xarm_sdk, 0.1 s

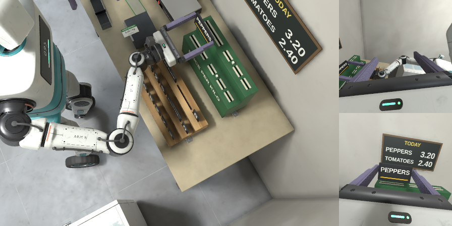R 669 75 285, 94 34 8, 35 -94 -1, 119. L 336 80 516, 31 -93 -20, -87 -36 35, 128. Base. Camera 460 -500 1312, 5 26 -96, 99 -13 2
right.set_servo_cartesian([668.7, 74.7, 285.1, -4.0, -85.5, -155.9])
right.set_gripper_position(789)
left.set_servo_cartesian([335.9, 79.6, 516.0, 119.5, -66.5, -9.3])
left.set_gripper_position(850)
base.move(0.0, 0.0, 0.0)

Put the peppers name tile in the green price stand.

right.set_servo_cartesian([699.6, 91.3, 270.7, -0.4, -79.9, -159.4])
right.set_gripper_position(717)
left.set_servo_cartesian([335.9, 79.7, 516.1, 119.3, -66.5, -9.2])
